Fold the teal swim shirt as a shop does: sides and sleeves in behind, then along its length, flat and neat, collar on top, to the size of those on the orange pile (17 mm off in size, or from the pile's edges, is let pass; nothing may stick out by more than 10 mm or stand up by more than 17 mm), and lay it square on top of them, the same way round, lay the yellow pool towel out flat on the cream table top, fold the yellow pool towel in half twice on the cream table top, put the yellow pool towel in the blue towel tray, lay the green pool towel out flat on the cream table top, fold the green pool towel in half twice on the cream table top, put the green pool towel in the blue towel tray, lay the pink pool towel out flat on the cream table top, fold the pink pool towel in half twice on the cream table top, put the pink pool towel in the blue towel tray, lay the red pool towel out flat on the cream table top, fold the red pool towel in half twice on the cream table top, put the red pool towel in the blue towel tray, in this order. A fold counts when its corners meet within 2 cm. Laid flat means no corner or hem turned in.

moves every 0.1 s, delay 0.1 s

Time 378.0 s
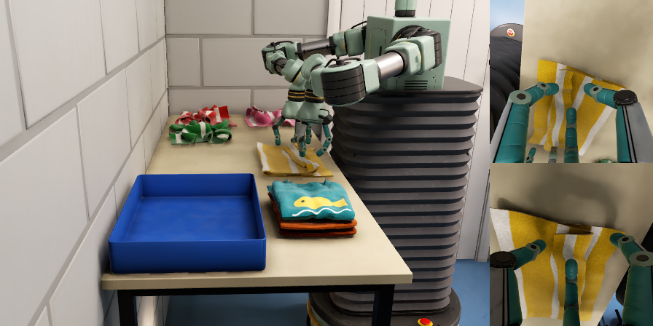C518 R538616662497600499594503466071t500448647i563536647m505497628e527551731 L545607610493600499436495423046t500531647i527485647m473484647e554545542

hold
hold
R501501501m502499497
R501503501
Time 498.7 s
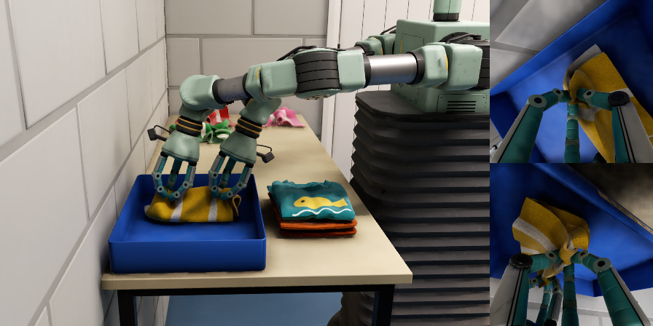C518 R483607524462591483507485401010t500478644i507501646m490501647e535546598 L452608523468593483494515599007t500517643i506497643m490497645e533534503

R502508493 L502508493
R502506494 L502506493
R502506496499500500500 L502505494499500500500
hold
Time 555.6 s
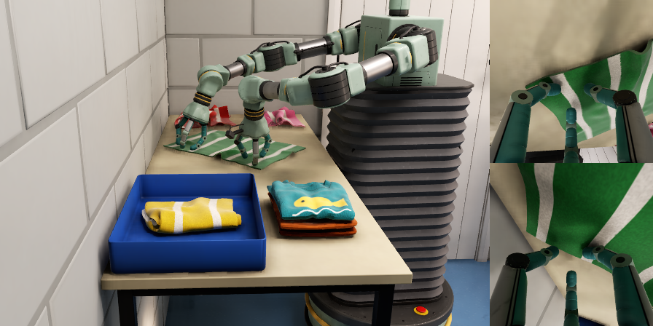C518 R446619666464592483573517434044t500469647i524514646m474515646e522551720 L505620634502596529409489541044t500531647i525487646m473485646e551552565

R506500492i506504502 L521500493
R507500489 L522500493i505494502
R508500487i505506503 L522500494i505494502
R509500485 L523500495i505494502
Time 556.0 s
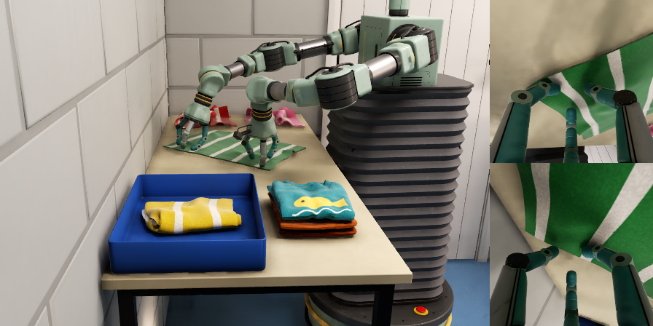C518 R447619664463591483573517434044t500469647i526512646m474515646e522551719 L511619632502596529409489541044t500531647i525487646m473485646e555552561

R510500483i505507503 L523500497i505494502
R511501481i505507502 L524500497i505493502
R512501478 L524500498i505493502
R513500477i506506502 L525500499i505493502
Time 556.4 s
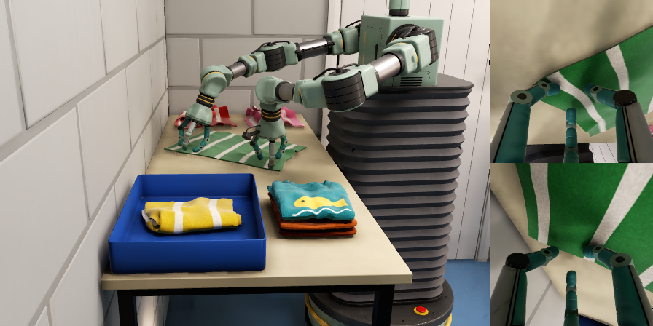C518 R449618659463591483573517434044t500469647i526514647m474515646e523550716 L518619630502596529409489541045t500531647i526486647m473485646e558552557

R515500476 L525500500
R516500474i506506501 L526501501i505493501
R516501473 L526500502
R517501472 L526500503i504493501
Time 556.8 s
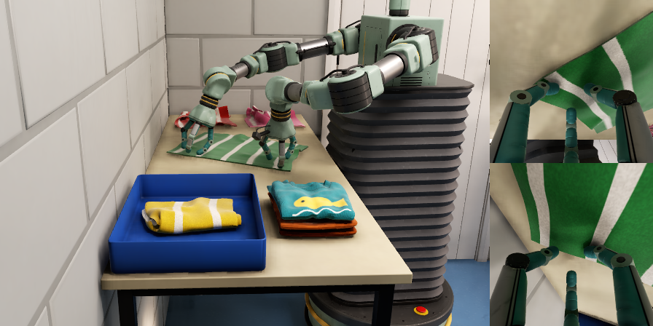C518 R453618652463591483573517434045t500469647i527515647m474515646e523550712 L525619629502596529409489541045t500531647i527485647m473485646e561552554

R518500472 L525500503
R519500472 L525500503
R519500472i504504502 L525500504
R520500472 L525500504i502495502
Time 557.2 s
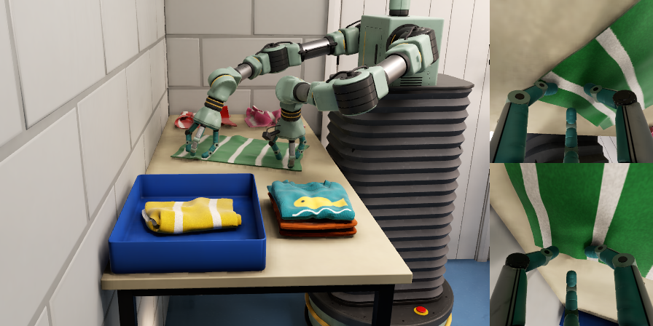C518 R458618643463591483573517434046t500469647i528516647m474515646e524550706 L533619630502596529409489541047t500531647i528483647m473485646e564553552

R521500472i503504502 L524500504i502496502
R521500473i503504501 L524500504
R521500474 L524500504i502497501
R521500475i502503501 L523500504i502497501
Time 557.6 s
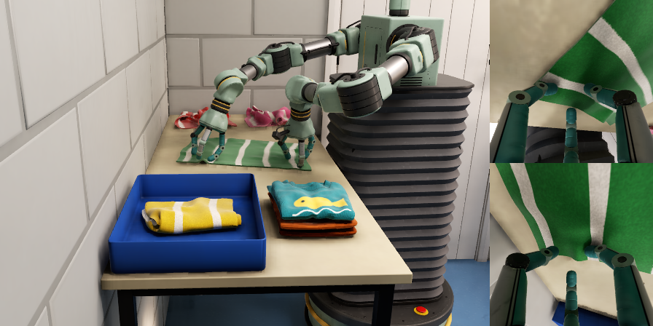C518 R463618634463591483573517434046t500469647i528516647m474515646e526550700 L540619631502596529409489541047t500531647i527483647m473485646e566553550

R521500476 L523500503
R522500478 L522500503i501498501
R521500480i502503501 L522500502
R521500481 L521500502
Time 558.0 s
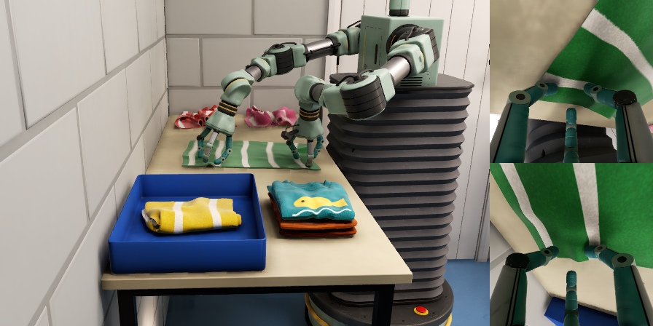C518 R469618626463591483573517434046t500469647i527516647m474515646e528550695 L547619632502596529409489541046t500531647i527483647m473485646e568554549

R520500483i502503501 L520499502
R519500485 L518500502i502498500
R518500487 L518500501
R517500488i502503501 L516500500i501498500
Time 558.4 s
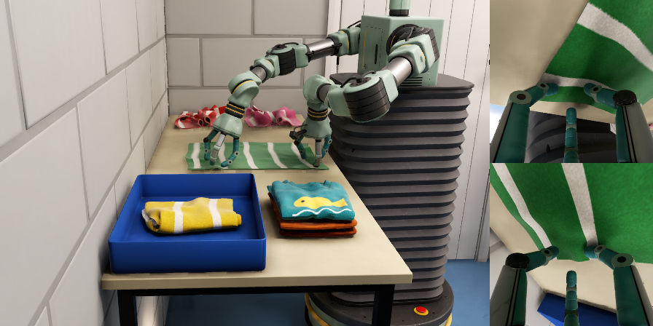C518 R475618620463591483573517434046t500469647i527516647m474515646e529550692 L553619632502596529409489541046t500531647i527484647m473485646e570555548

R516500490 L515500500i501498501
R515500492 L514499500
R513500494 L511499500
hold
